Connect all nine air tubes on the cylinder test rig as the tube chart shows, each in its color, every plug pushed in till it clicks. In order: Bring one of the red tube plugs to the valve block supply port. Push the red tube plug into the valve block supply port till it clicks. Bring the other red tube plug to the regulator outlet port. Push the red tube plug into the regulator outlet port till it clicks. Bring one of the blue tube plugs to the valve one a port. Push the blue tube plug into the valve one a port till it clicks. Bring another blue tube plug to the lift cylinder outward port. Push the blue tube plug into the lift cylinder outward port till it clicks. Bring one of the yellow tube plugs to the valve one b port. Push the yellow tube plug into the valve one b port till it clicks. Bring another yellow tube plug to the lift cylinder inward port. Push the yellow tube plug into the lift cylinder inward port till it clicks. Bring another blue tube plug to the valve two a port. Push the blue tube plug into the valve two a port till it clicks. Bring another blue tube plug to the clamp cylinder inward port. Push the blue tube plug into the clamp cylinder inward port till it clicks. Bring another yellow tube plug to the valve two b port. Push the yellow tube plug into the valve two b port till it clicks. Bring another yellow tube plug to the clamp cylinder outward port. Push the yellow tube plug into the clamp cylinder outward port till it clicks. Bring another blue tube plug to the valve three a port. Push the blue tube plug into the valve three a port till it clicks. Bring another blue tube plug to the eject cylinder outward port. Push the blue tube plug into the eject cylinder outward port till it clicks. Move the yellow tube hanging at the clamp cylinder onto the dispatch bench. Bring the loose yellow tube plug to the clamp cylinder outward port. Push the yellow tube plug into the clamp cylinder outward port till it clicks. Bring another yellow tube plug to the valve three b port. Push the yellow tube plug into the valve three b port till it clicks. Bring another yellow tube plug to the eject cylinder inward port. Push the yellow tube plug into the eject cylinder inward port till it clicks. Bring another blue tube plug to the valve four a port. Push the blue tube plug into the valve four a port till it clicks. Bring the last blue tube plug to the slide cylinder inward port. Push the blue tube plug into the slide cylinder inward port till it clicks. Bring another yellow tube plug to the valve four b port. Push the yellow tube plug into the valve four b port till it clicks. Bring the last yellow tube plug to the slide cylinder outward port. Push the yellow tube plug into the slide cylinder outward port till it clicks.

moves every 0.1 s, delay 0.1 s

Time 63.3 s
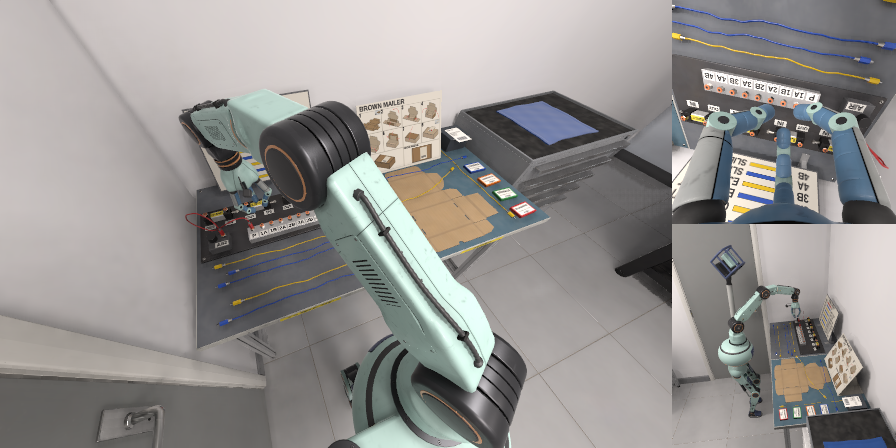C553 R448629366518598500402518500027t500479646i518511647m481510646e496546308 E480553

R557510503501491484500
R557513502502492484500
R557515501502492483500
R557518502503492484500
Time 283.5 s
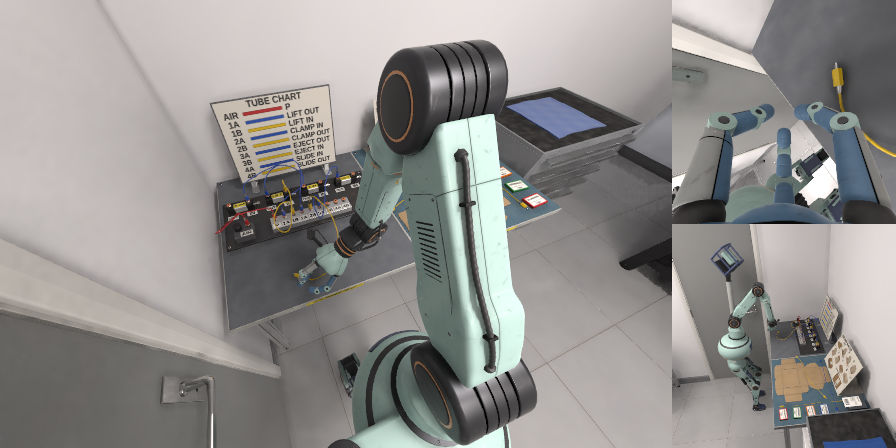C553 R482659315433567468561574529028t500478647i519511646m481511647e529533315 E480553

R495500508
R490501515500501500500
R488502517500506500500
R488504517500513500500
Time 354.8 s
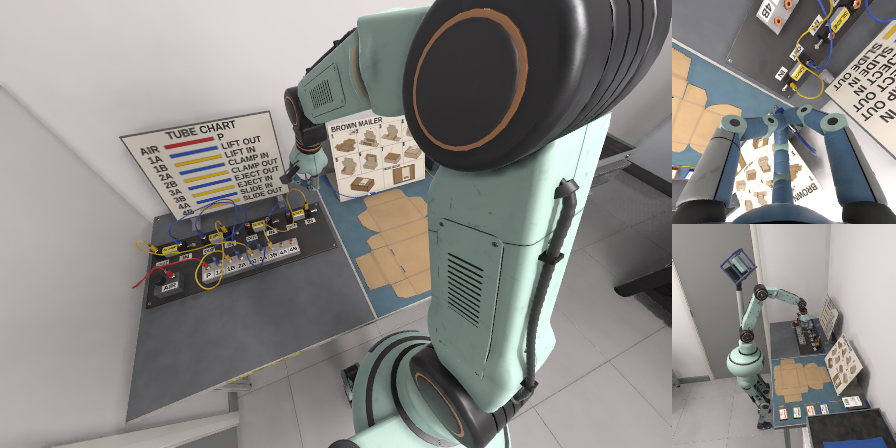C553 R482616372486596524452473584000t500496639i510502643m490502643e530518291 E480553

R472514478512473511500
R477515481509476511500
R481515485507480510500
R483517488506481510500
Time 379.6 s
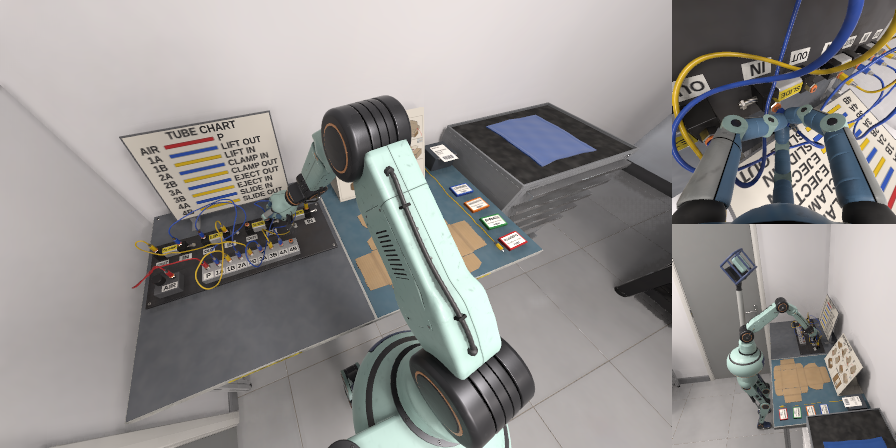C553 R443661381431572512429430513003t500494641i511503644m490503643e512551324 E480553

R496498501497500483500t500484505i510509504m490509504
R495497501498500482500t500490502i505503501m494505502
R496497501498500482500i501500500m499500500
R496497501497501482500t500499500
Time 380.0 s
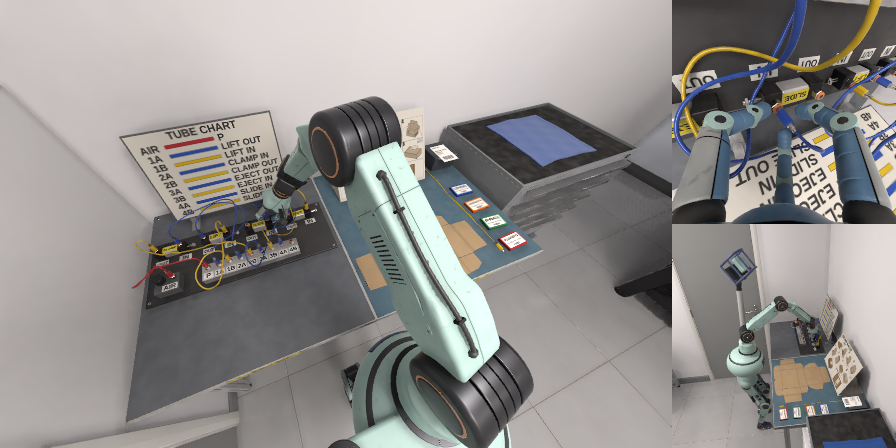C553 R442661381451587508415450515033t500473648i520512647m480513647e508550321 E480553

R496498501497501482500t500505499
R497499501498500482500t500506499m501499500
R497499501498500482500t500505499
R497499501498500482500
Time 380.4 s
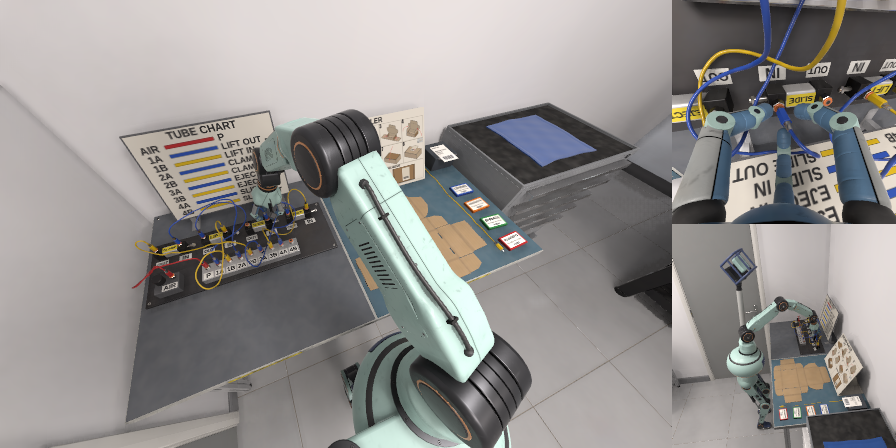C553 R441660382475597504405475517029t500478647i519511647m481511647e502554320 E480553

R497500500498500483500
R497500500498500485500
R499500500499500491500t500499500
hold
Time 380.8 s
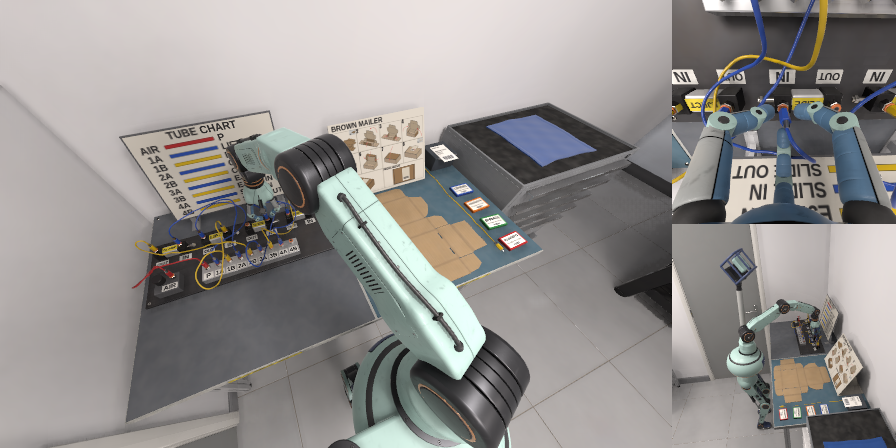C553 R440660382498600500402498518027t500479646i519511647m481511647e494563320 E480553

R500500500500500499500
R500500500
hold
hold
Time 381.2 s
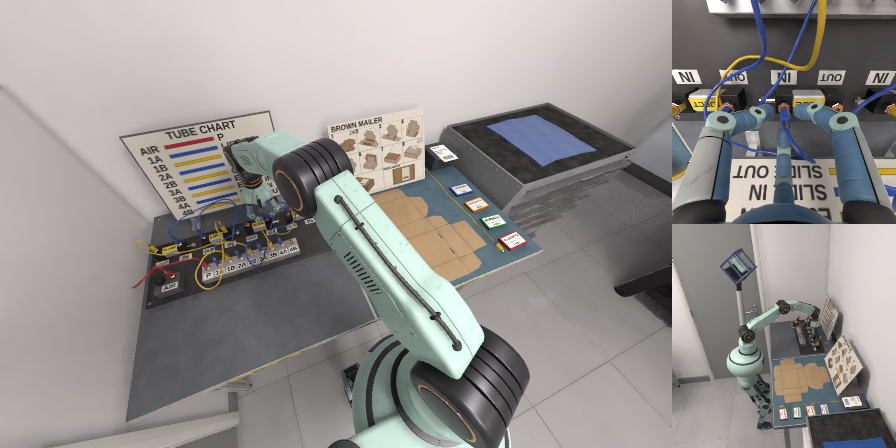C553 R440660382500600500402500518028t500478646i519511647m481511647e493565321 E480553

R499501500t500502500i498499500m502499500
Rt500505500i495497500m505498500
Rm505498500
R499500500t500504500i495497500m505497500
Rt500504500i495497500m505497500
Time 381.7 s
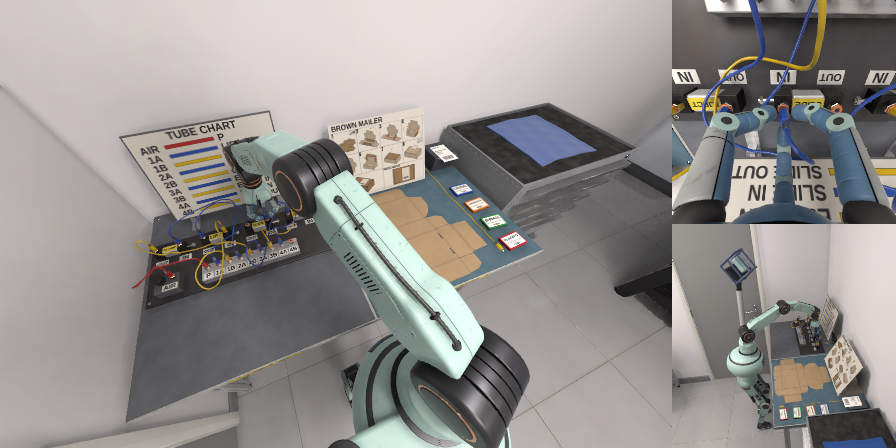C553 R440660382500600500402500518020t500482646i516509647m485509647e493566321 E480553

Rt500504500i495497500m505497500
Rt500504500i495497499m505497499
Rt500505500i495497499m503498499
R501501500t500505498i492496496m508495496
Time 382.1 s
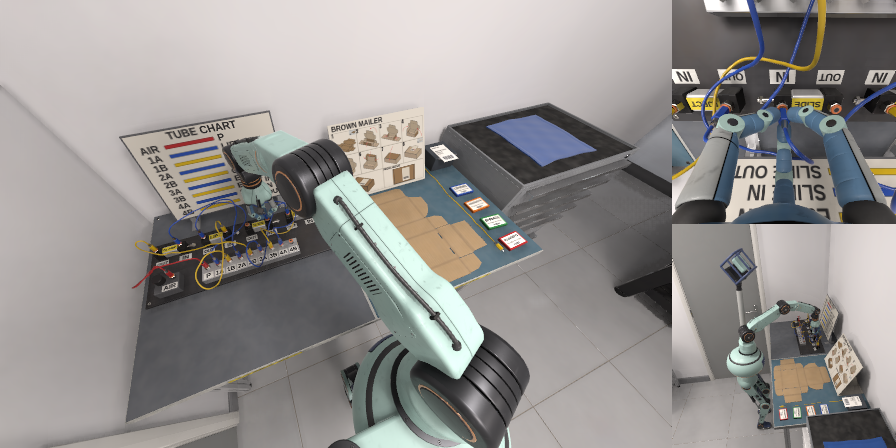C553 R440660382500600500402499518010t500487647i511506647m489506647e493566321 E480553

R502502500t500517489i477487483m523486483
R502504500t500527480i465480467m535480467
R501507500t500530477i463478462m538478462
R500510500i463479463
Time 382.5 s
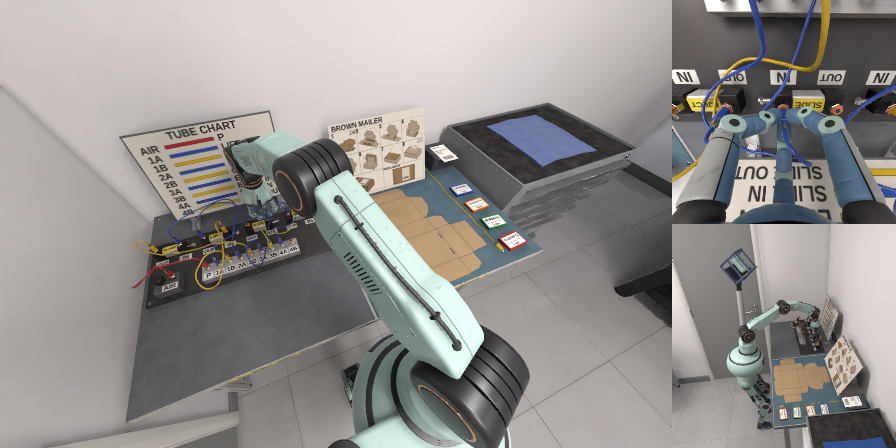C553 R440660382499600501402499518005t500489645i509505646m491505646e493565321 E480553

R500513500t500528480
R501514500499500499500i464478464
R501512500t500528479
R500513500
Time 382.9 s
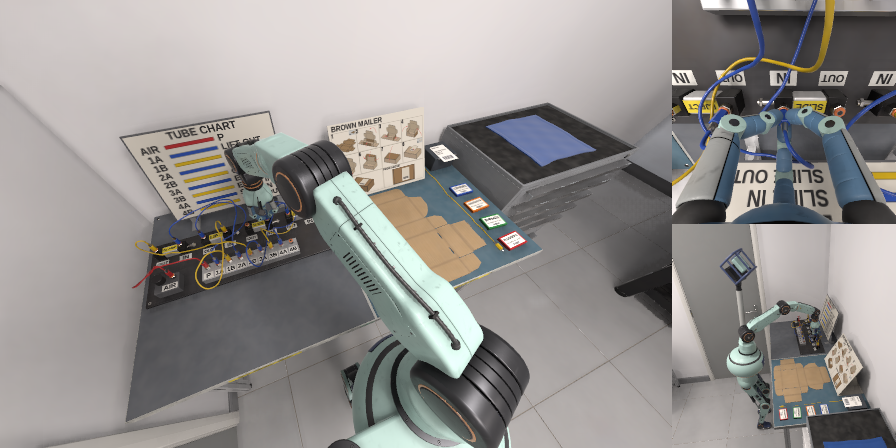C553 R440662382499600501402499518005t500490645i509505645m491506646e492567322 E480553

R500512500
R500508500
R500503500
R500500500
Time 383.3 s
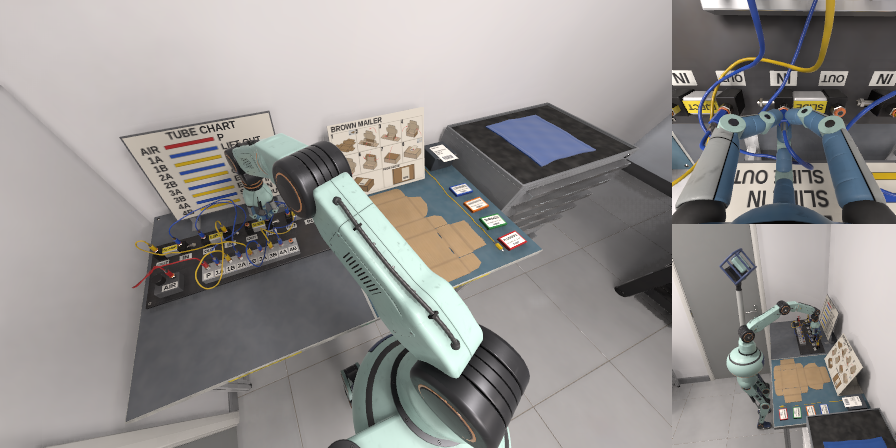C553 R440662382499600501402499518005t500490644i509505645m491505645e492567322 E480553

R500499500
R500498500
hold
hold
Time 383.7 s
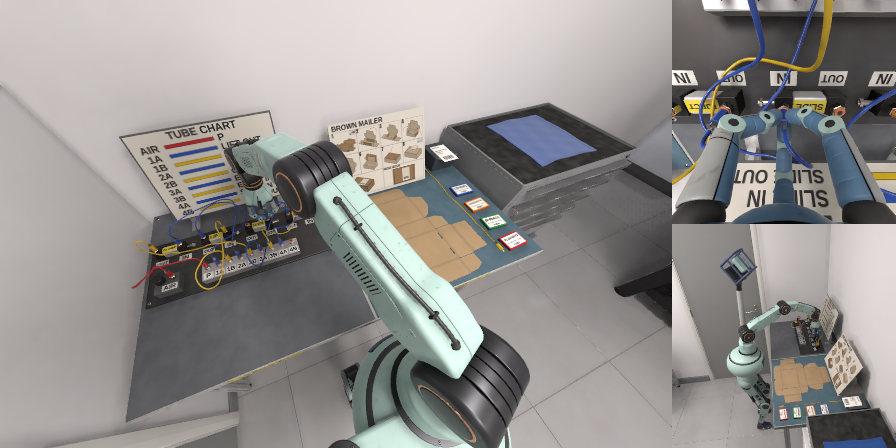C553 R440662382500600500402500518005t500490645i509505645m491505646e493567321 E480553

hold
hold
R501498499
R501497499
hold
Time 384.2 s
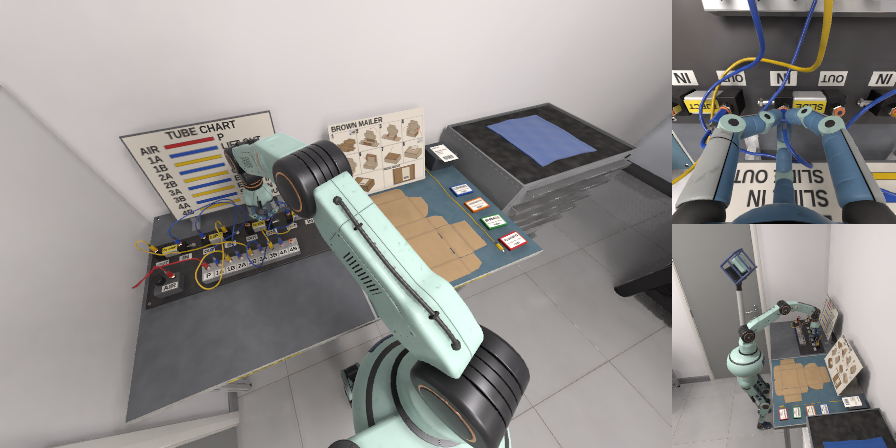C553 R440662382500600500402500518005t500490645i509505645m491505646e493566321 E480553

hold
R501498500t500526482i466481468m534480468
R501499500t500512492i481489485m519489485
Rt500495500i502501498m499501498
Rt500489502i509506501m491505501
R501497499t500489502i510507501m489506501
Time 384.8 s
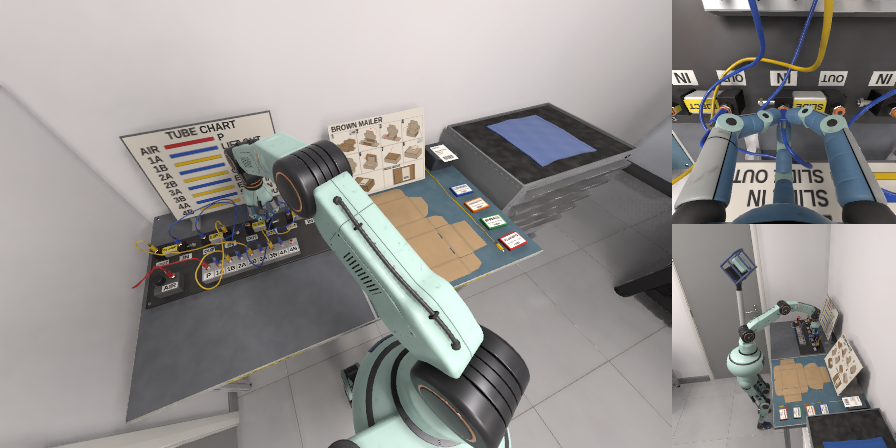C553 R440662382500600500402500518010t500486645i511506645m490506645e493566321 E480553

R500496499i509505502m491505502
R500494500i504502501m496502501
R500489500i500500501m500501500
R500480500i499499500m501500500
